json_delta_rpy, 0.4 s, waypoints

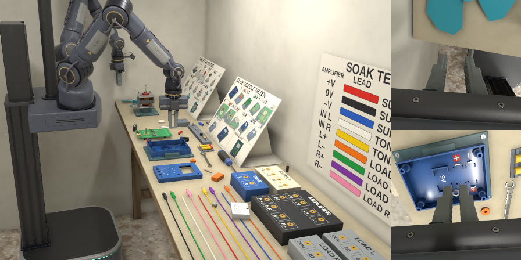R 415 -376 115, 0 -1 -100, 98 -18 0, 9. L 342 380 124, 2 0 -100, 2 -100 0, 23. Base. Camera -75 -1843 646, 35 87 -34, 93 -36 3

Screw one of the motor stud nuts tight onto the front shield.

{"right": {"position": {"x": 14.7, "y": 144.1, "z": 22.8}, "rotation": {"roll": 0.3, "pitch": 0.2, "yaw": 0.0}, "grip": 0.00}, "left": {"position": {"x": 0.0, "y": 0.2, "z": -0.1}, "rotation": {"roll": -0.1, "pitch": 0.0, "yaw": 0.0}}, "base": {"forward": -0.1, "left": 0.1, "turn_left": 0.0}}
